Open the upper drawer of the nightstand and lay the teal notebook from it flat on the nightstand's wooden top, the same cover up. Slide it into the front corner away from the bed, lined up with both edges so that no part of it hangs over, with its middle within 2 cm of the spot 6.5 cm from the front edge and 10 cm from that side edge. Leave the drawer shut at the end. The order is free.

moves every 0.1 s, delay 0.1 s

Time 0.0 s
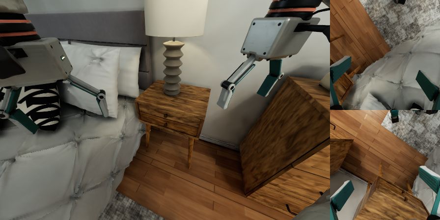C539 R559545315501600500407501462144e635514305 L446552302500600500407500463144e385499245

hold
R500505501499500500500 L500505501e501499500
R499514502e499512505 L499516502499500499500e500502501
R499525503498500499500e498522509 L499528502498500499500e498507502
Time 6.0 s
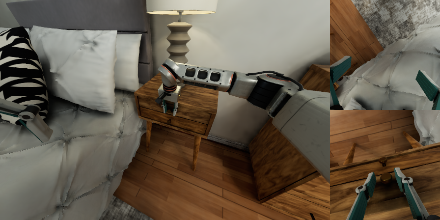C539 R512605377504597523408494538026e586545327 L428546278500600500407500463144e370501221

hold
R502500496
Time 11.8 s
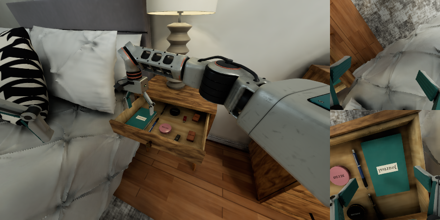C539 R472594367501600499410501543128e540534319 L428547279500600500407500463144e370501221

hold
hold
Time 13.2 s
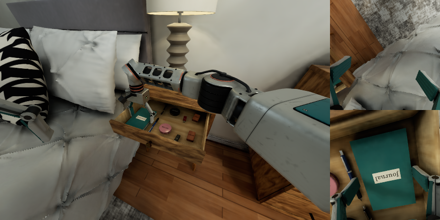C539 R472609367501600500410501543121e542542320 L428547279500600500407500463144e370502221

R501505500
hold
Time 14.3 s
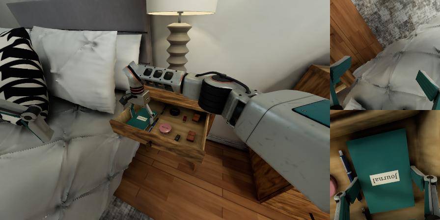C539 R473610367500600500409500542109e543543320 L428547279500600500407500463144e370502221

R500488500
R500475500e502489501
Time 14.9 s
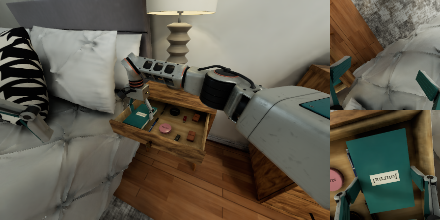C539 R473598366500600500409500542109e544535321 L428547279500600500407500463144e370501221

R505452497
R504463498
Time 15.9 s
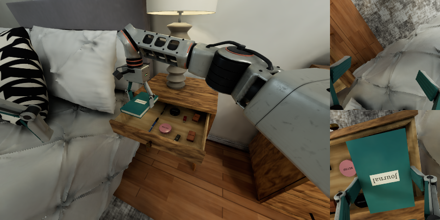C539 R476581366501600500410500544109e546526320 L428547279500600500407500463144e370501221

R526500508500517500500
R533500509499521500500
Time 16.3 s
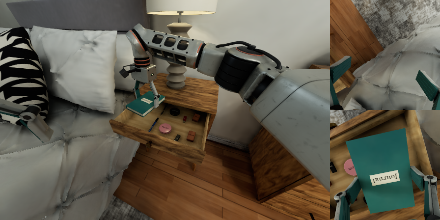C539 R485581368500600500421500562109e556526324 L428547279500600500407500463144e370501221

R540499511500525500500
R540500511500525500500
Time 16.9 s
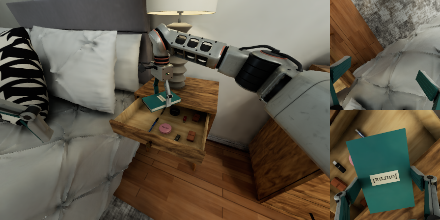C539 R503581373500600500451500587109e571529326 L428547279500600500407500463144e370502221

R540499511500525499500
R541499511500525500500
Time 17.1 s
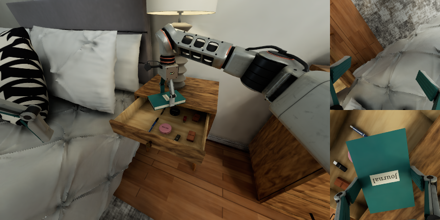C539 R511581375500600500467501595109e578529327 L428547279500600500407500463144e370501221

R541499511500525500500
R540499512500526500500
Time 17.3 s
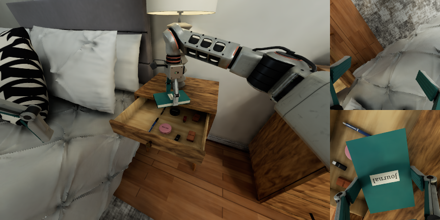C539 R517581377500600500481500598109e583530327 L428547279500600500407500463144e370501221

R540499511500526499500e527507498
R540499511500525499500e525507498
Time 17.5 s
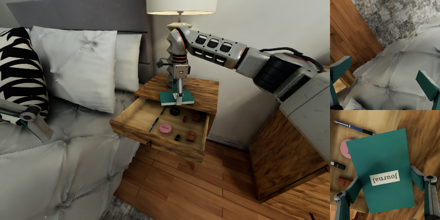C539 R524580379500600500495500600109e588531326 L428547279500600500407500463144e370501221

R540499511500525500500e526506497
R539499512500525500500
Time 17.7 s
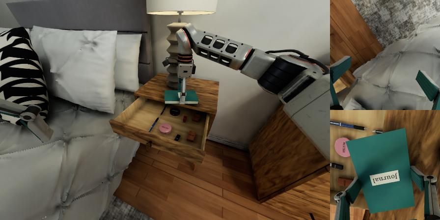C539 R530581381500600500509500600109e592532326 L428547279500600500407500463144e370501221

R538499511500524500500
R534501509500521499500
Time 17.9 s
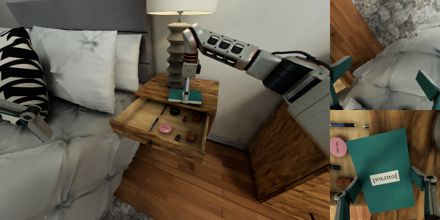C539 R536580383500600500523500597109e596533325 L428547279500600500407500463144e370502221

R530503507500517499500
R522507503500512500500
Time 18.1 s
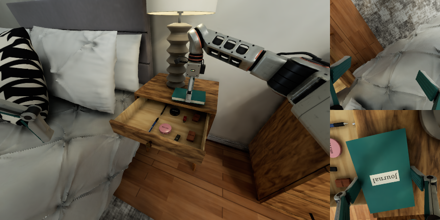C539 R540581384500600500531500595109e598533325 L428547279500600500407500463144e370502221

R517510500500507500500
R514513498
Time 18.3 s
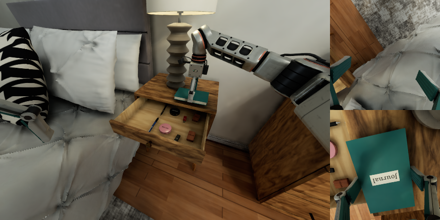C539 R544583384500600500538500592109e601534324 L428547279500600500407500463144e370502221

R513512496
R515508494
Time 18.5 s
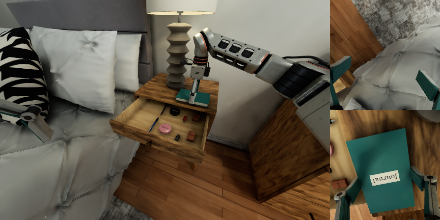C539 R547585384501600500539500592109e604536324 L428547279500600500407500463144e370502221

R517504493
R518501492
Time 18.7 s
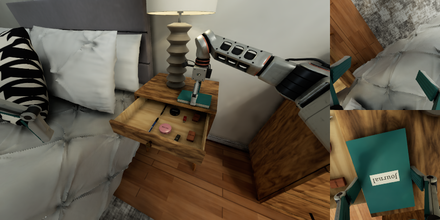C539 R549586383500600500539500592109e607536323 L428547279500600500407500463144e370502221

R517501492
R512501494
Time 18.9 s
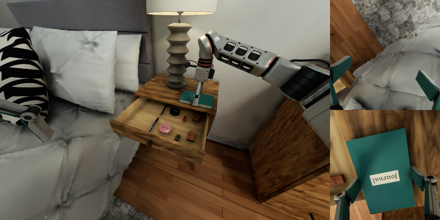C539 R552586381500600500539500592110e609537322 L428547279500600500407500463144e370502221

hold
R503501499
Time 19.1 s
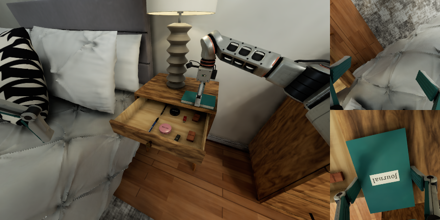C539 R553586381500600500539500592110e611537321 L428547279500600500407500463144e370502221

hold
hold
R500499500
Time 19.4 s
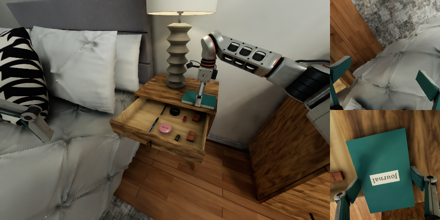C539 R554586381501600500539500592109e611537321 L428547279500600500407500463144e370502221

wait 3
R499500500500500500521
hold
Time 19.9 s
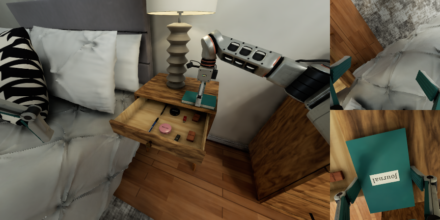C539 R553586381500600500539500592109e611537321 L428547279500600500407500463144e370502221

hold
hold
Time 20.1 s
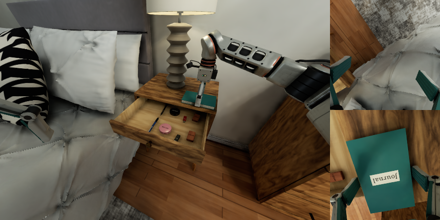C539 R553585381500600500539500592130e611537321 L428547279500600500407500463144e370502221

R500498500
R501491500
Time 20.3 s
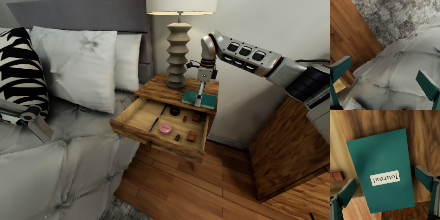C539 R553586381501600500539500592131e611537321 L428547279500600500407500463144e370502221

R499480498
R494469493
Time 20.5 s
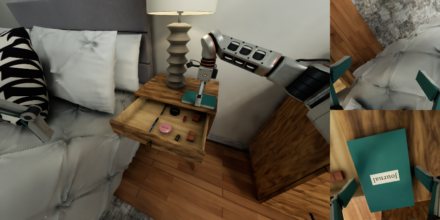C539 R553584381501600500539500592131e611536321 L428547279500600500407500463144e370502221

R484466484
R470476470
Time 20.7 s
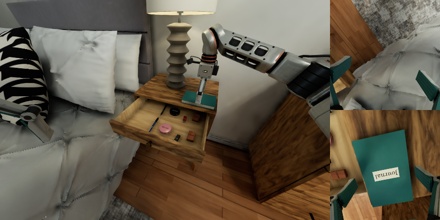C539 R552578379500600500539500592131e610532321 L428547279500600500407500463144e370502221

R458490459500500500460
R451501451499500500460
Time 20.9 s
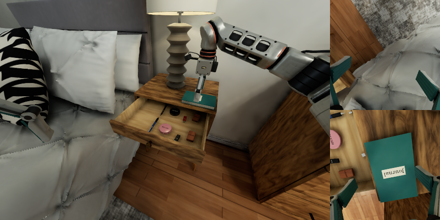C539 R548575375500600500539500592131e610531321 L428547279500600500407500463144e370502221

R449505448499500500460
R449506447499500500460
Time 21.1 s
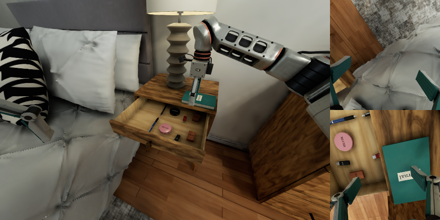C539 R537576365501600500539499592090e607532322 L428547279500600500407500463144e370502221

R448507446499500500460
R448508446499500500460
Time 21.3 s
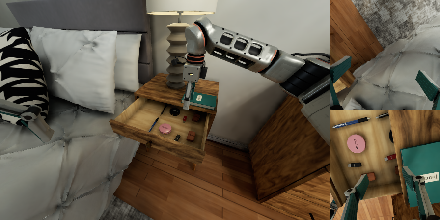C539 R529577357501600500539499592056e603534324 L428547279500600500407500463144e370502221

R448508446499500501460
R448508447499500501460
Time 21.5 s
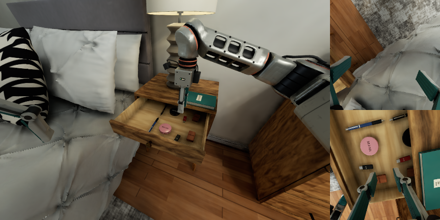C539 R523578350501600500539499592037e601534324 L428547279500600500407500463144e370502221

R448507447
R448508447
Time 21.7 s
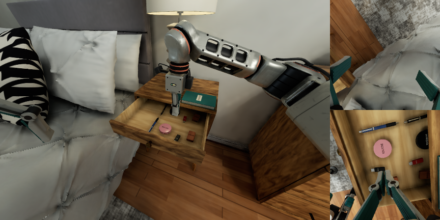C539 R512579340500600500539500592000e592537326 L428547279500600500407500463144e370502221

R448508446
R448507446500500500500e451502502
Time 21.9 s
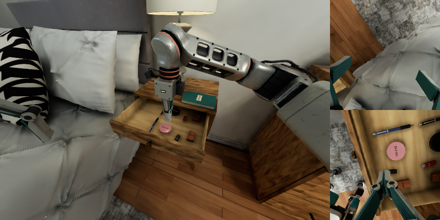C539 R504581331500600500539500592000e585538327 L428547279500600500407500463144e370502221

R450510448e449502499
R453517451
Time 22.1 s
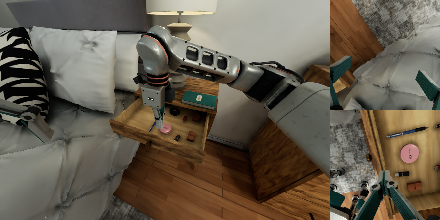C539 R495582323501600500539499592000e576538327 L428547279500600500407500463144e370501221

R460528459
R473542472
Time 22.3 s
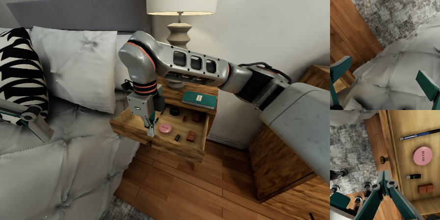C539 R488586316501600500539499592000e569541327 L428547279500600500407500463144e370502221

R485550486
R495550497
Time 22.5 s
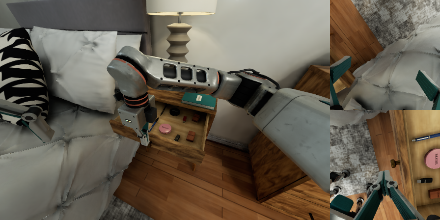C539 R485593312501600500539499592000e566546326 L428547279500600500407500463144e370502221

R501542505
R505529513
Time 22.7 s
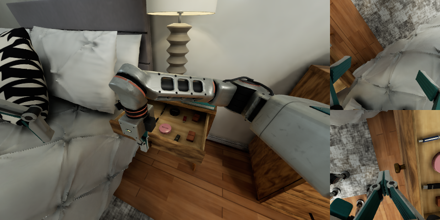C539 R484599312501600500539500592000e566548326 L428547279500600500407500463144e370502221

R508516520
R511507525
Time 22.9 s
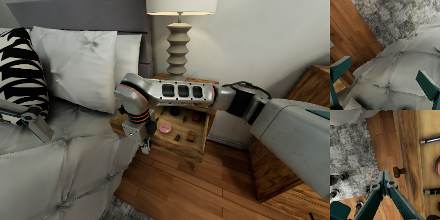C539 R485604314501600500539500592000e567552326 L428547279500600500407500463144e370502221

R513502531
R518502544
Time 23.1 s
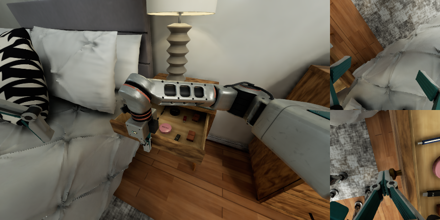C539 R487605319500600499539500592000e570552326 L428547279500600500407500463144e370502221

R522502554
R525502560e524496502
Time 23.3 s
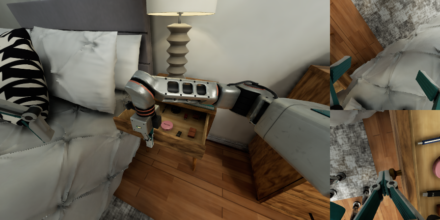C539 R490605326500600499539501592000e574551327 L428547279500600500407500463144e370502221

R526502564501501500500
R527502566
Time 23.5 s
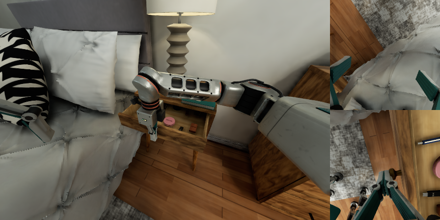C539 R493604332500600499539501592000e575551327 L428547279500600500407500463144e370502221

R527502566
R527502566
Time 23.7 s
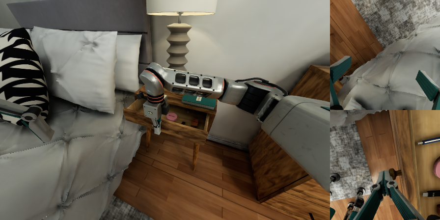C539 R498604344500600498539501592000e580549327 L428547279500600500407500463144e370502221

R527502565
R527502564
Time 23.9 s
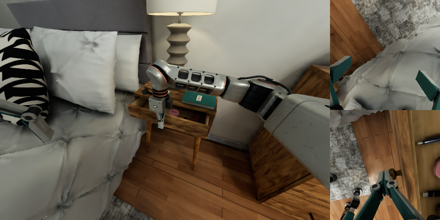C539 R502605353500600498539502592000e581548327 L428547279500600500407500463144e370502221

R524501559
R520501549
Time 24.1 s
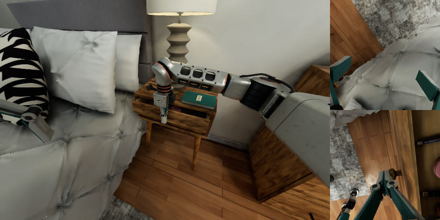C539 R506605362500600498539502592000e582546327 L428547279500600500407500463144e370502221

R516501539
R512501529
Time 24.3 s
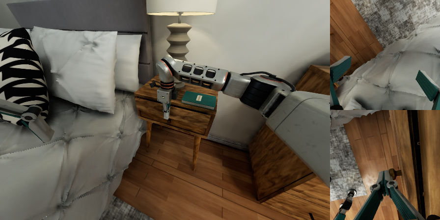C539 R508604368500600498539502592000e581545327 L428547279500600500407500463144e370502221

R509501523
R507501518
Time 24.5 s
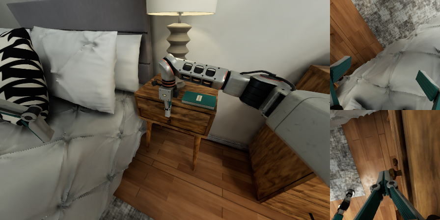C539 R510604371500600498539501592000e581545327 L428547279500600500407500463144e370502221

R506501515
R505501513
